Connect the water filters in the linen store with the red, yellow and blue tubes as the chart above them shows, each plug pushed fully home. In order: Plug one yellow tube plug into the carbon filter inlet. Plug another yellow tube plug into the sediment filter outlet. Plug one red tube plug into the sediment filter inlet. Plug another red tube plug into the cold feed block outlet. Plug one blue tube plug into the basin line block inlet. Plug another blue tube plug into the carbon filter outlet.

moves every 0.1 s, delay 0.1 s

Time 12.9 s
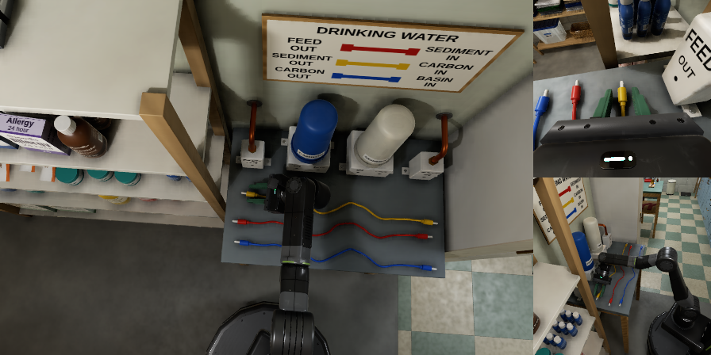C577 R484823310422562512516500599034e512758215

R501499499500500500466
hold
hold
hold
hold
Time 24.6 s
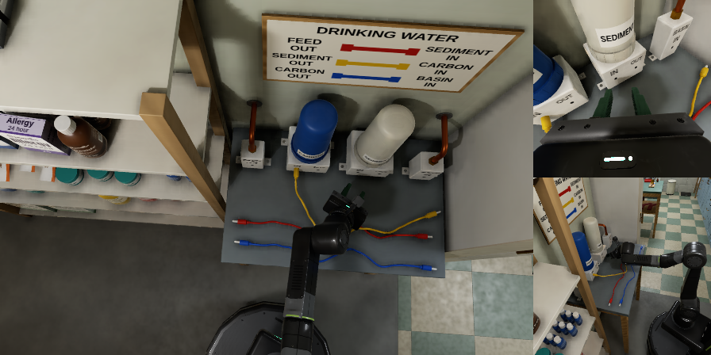C577 R566803308544562565582500443034e511747186

R551501484500517499500
R551502485500517499500
R551502485501517500500
R551504486501516500500
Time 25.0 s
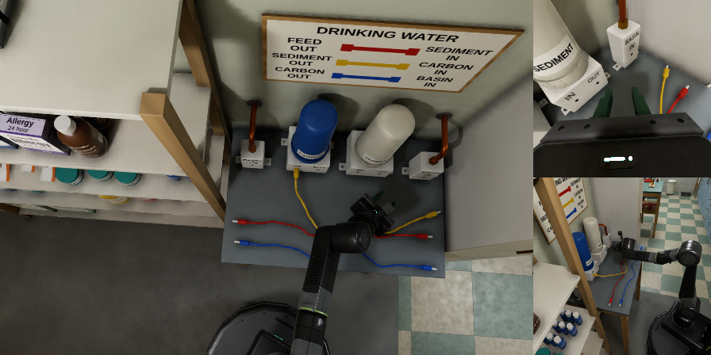C577 R588804302560561552566500425034e516749191

R551506486500516499500
R549507486500516499500
R546509487500516499500
R538510489500513499500
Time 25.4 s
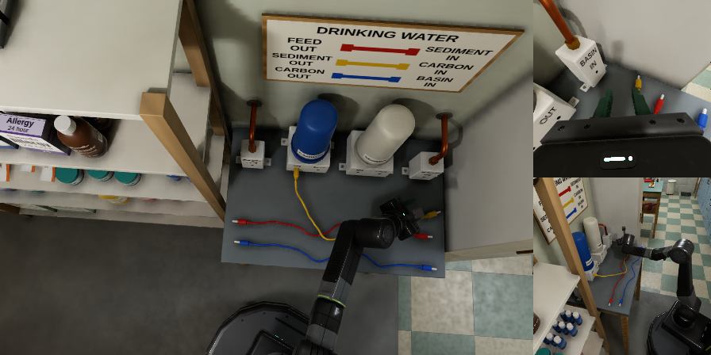C577 R611806296571561537546501411034e523752198

R525511493500509499500
R512507496
R504503499
hold
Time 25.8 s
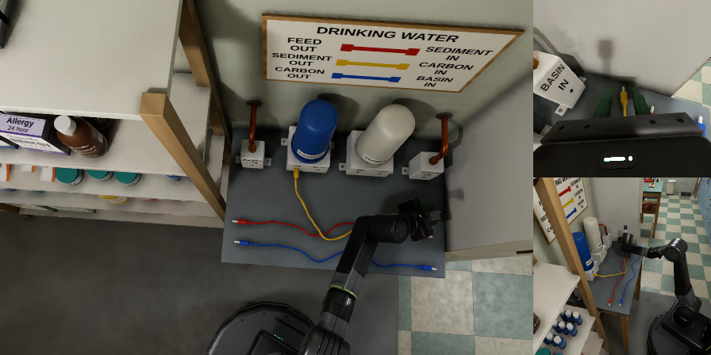C577 R623811293575560526533500406034e529755204

R499499500500501500500
hold
R500500499500500500500
hold
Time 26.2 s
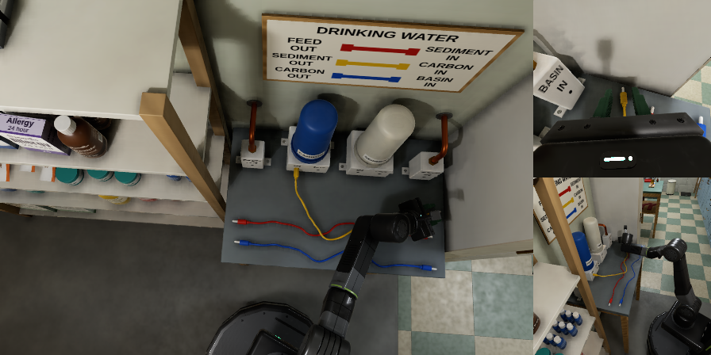C577 R623811293576560526532500405034e529756205

R500500499
R500506500
R501514500
R503521500
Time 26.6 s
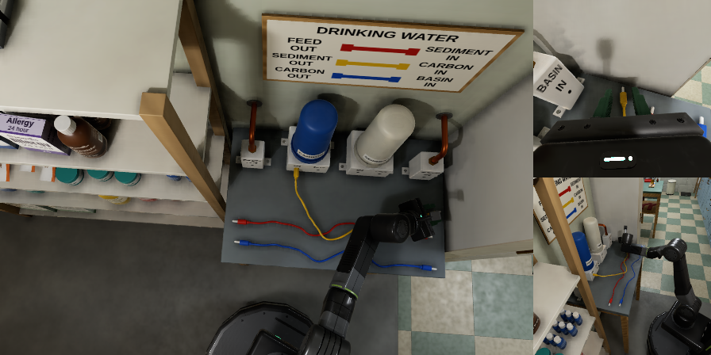C577 R623812293576560526532500405034e529756205

R504523500
R503520501
R502514500
R501507499
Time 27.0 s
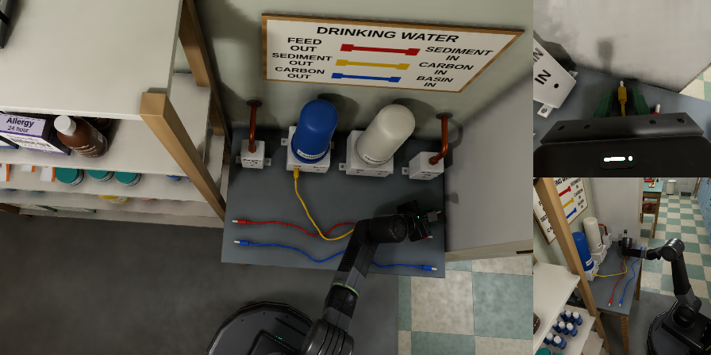C577 R625822294576560526532500405034e532758208

R501501499
hold
R500499499500500500466
R499499499
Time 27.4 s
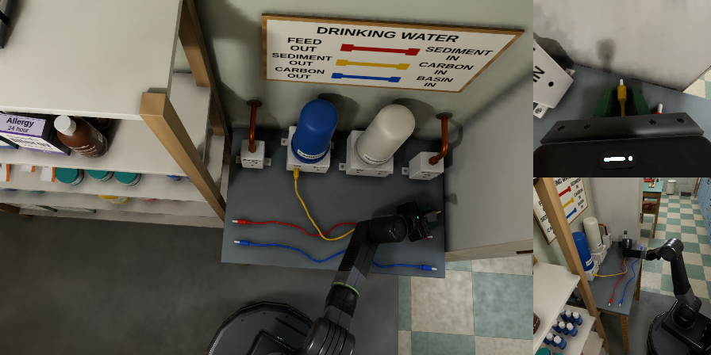C577 R625824294576560526532500405034e532758208

hold
hold
hold
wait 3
R499489501500498500500
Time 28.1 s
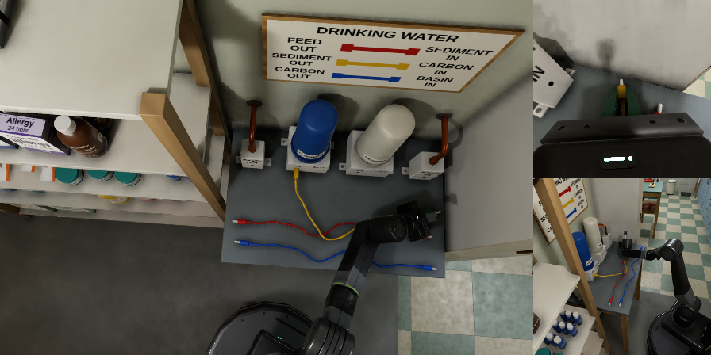C577 R625824294576560526532500405014e532758208

R499479502500495500500
R496470503500490500500
R494466504500485500500
R490463505501482500500
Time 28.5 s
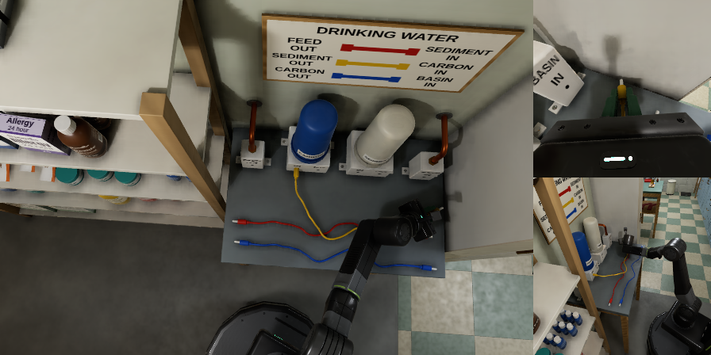C577 R624814295572560534543500410014e531756205

R487463506501481500500
R482465507500481500500
R478467507500481500500
R472473508500481500500
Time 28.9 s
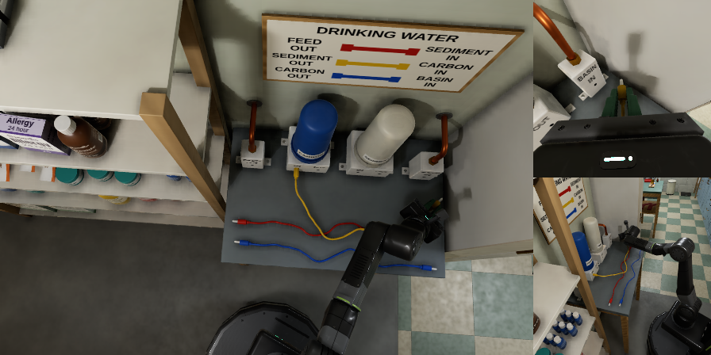C577 R618799298560560553566500425014e527752197

R466480508500481500500
R462492509499481500500
R462501509500481500500
R464513509500481500500
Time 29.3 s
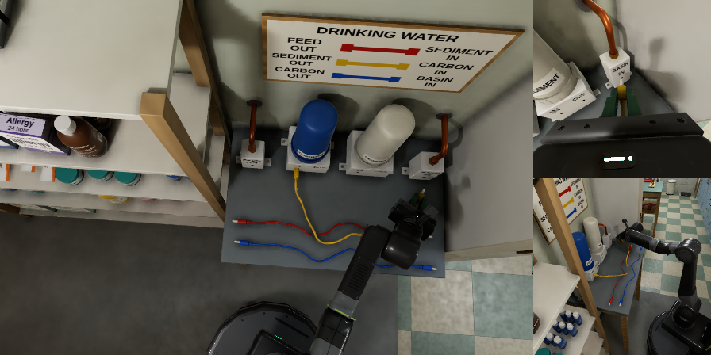C577 R601793303541560569586500449014e521749189

R467520508500481500500
R472526508500481501500
R476530507500482501500
R481532506499482500500
